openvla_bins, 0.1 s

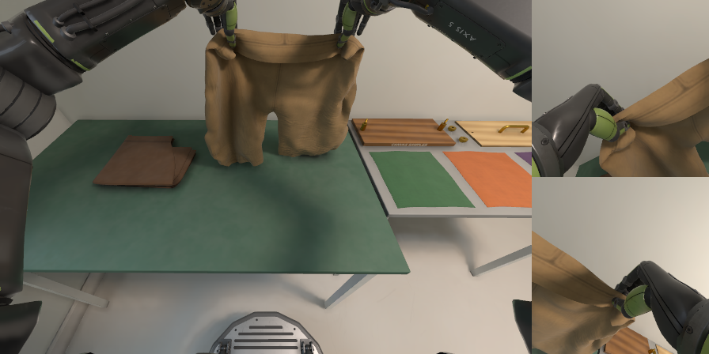R 177 -335 485, 1 24 97, -2 -97 24, 0, tips 15 33 124, 21 48 125, 2 47 126, -13 47 122, -28 49 110. L -80 -333 480, -1 22 98, 1 98 -22, 0, tips 16 -31 124, 21 -48 125, 3 -45 125, -13 -47 122, -28 -49 109. Base. Head 0 48. Camera 1312, 0 -67 -75

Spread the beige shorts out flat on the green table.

127 122 124 131 129 129 0 128 128 128 128 128 128 128 128 128 128 128 128 128 128 128 127 121 124 132 129 129 0 128 128 128 128 129 127 128 128 128 128 128 128 128 128 128 128 128 128 128 128
